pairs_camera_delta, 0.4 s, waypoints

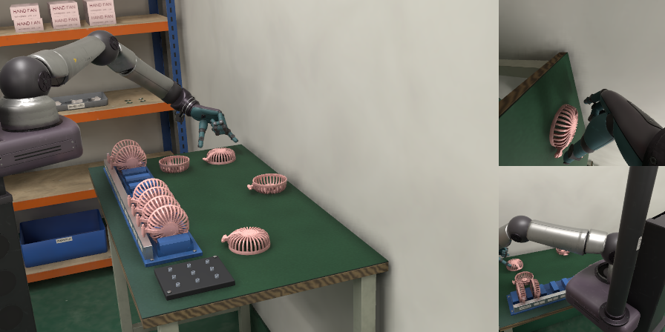R -100 -78 2014, 26 85 -46, 96 -15 25, 71, tips 15 -12 123, 15 105 124, 6 44 74, -10 40 66, -21 39 60. Base. Camera 1408, -5 -94 -32

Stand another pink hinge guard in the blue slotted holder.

position x=+8 y=+41 z=-7 rotation rx=-0.3 ry=+0.2 rz=-0.1 thumb thumb_x=+0 thumb_y=+0 thumb_z=+1 index index_x=+0 index_y=+1 index_z=+0 middle middle_x=+0 middle_y=+0 middle_z=+0 ring ring_x=+0 ring_y=+0 ring_z=+0 little little_x=+0 little_y=+0 little_z=+0 | base forward=+0 left=+0 turn_left=+0.0
